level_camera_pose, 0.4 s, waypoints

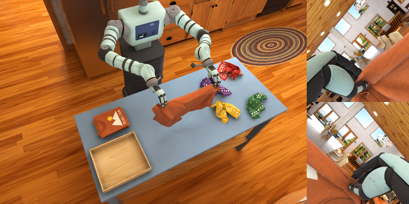R 79 905 604, 25 82 -51, 36 -57 -74, 0, tips 13 34 103, 19 47 105, 2 47 105. L 379 905 748, 25 82 -51, -36 57 74, 2, tips 14 -33 103, 18 -48 106, 4 -48 104. Base. Camera 2098, 2 82 57, 100 -3 0
R520726401525582449536443426000t500500500i500500500m500500500 L595726437525582449464557574002t500500500i500500500m500500500 B500500500

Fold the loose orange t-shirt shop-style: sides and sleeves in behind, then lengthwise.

R519729396527579445535439429000t504522489i498482492m501491495 L594729433527579445466561571000t502477488i498519491m500508496
